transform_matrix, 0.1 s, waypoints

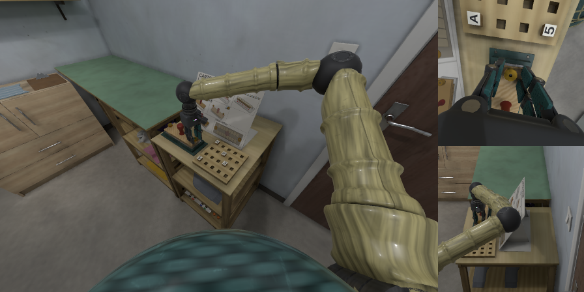R 686 71 75, 0 0 -100, -63 78 0, 35. Head -5 46. Camera 131 -7 567, 70 -6 -71, -8 -100 0
matrix: -0.776 -0.631 0.001 0.686 -0.631 0.776 0.001 0.071 -0.001 0.000 -1.000 0.075; gripper: 0.035
head: -0.083 0.795

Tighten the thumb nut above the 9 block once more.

matrix: -0.782 -0.624 0.001 0.687 -0.624 0.782 0.001 0.072 -0.001 0.000 -1.000 0.070
head: -0.077 0.795
